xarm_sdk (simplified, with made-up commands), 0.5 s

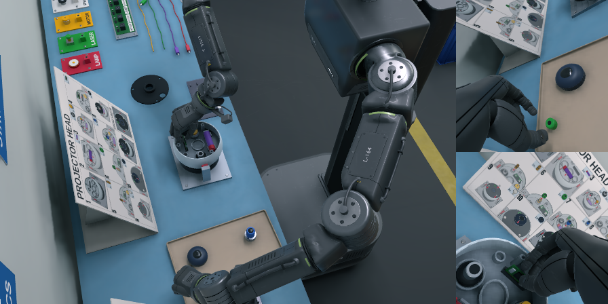R 495 -7 97, 9 -2 -100, 99 6 9, 4, tips 12 30 105, 19 48 105, 5 47 105, -8 35 47, -19 35 43. L 573 389 53, 0 0 -100, -58 81 0, 13, tips 13 -21 104, 13 -57 105, 5 -37 62, -8 -34 55, -18 -33 50. Base. Camera 598 774 1202, -15 -53 -83, -96 28 0
right.set_servo_cartesian([495.4, -7.4, 96.8, 174.9, 1.5, 93.1])
right.set_gripper_position(47)
right.move_thumb(12.2, 30.4, 104.5)
right.move_index(19.5, 47.7, 104.9)
right.move_middle(4.8, 47.2, 105.2)
right.move_ring(-8.2, 35.1, 46.9)
right.move_little(-18.6, 34.7, 42.6)
left.set_servo_cartesian([573.1, 389.5, 52.8, 180.0, -0.1, -144.6])
left.set_gripper_position(136)
left.move_thumb(12.6, -21.5, 104.3)
left.move_index(12.9, -57.4, 105.4)
left.move_middle(4.8, -36.6, 61.8)
left.move_ring(-8.2, -34.3, 55.0)
left.move_little(-18.0, -33.2, 50.0)
base.move(0.0, 0.0, 0.0)

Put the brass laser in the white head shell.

right.set_servo_cartesian([495.1, -7.1, 114.6, 174.9, 1.5, 93.1])
right.set_gripper_position(69)
right.move_thumb(12.3, 29.8, 104.5)
right.move_index(19.5, 48.3, 105.2)
right.move_middle(4.8, 48.9, 105.5)
right.move_ring(-8.2, 34.1, 53.0)
right.move_little(-17.7, 33.1, 47.1)
left.set_servo_cartesian([572.8, 389.5, 52.9, 180.0, -0.1, -144.6])
left.set_gripper_position(135)
left.move_thumb(12.8, -22.0, 104.3)
left.move_index(12.8, -56.6, 105.3)
left.move_middle(4.7, -36.8, 61.9)
left.move_ring(-8.0, -34.2, 54.3)
left.move_little(-17.9, -33.2, 50.2)
base.move(-0.1, -0.1, 0.0)
